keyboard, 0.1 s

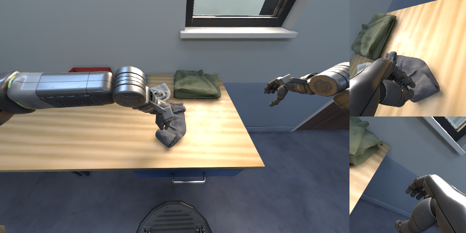R 439 343 421, 2 98 17, 13 -18 98, 63, tips 15 8 124, 21 86 125, 4 86 125, -12 86 122, -28 88 110. L -43 366 270, -10 99 -12, -64 -16 -75, 0, tips 14 -40 124, 23 -54 127, 3 -53 126, -13 -55 122, -29 -56 110. Base. Head -2 39. Camera 1266, 0 75 66, 100 0 0

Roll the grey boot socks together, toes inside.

L> d1 f1 i1 l1 z75 thumb 0 11 -1 index -1 -9 -1 middle 1 -11 -1 ring 0 -10 -1 little 1 -10 -3
